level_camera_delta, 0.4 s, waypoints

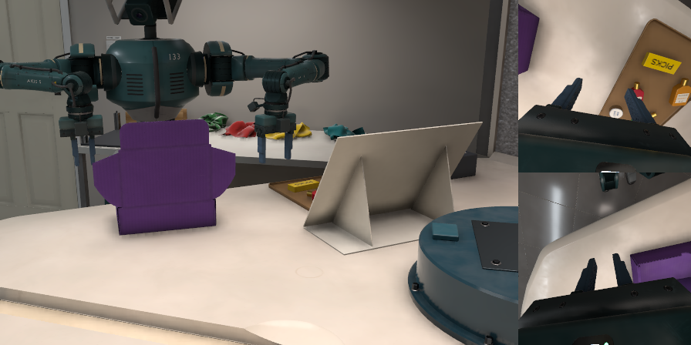R -476 400 1575, 1 100 0, 97 -1 25, 30. L 43 404 1628, -1 100 -1, 82 1 57, 78. Base. Camera 542, 0 27 96, 100 1 0

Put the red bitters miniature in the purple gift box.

R500500500 L611515528500470500500 B500500500
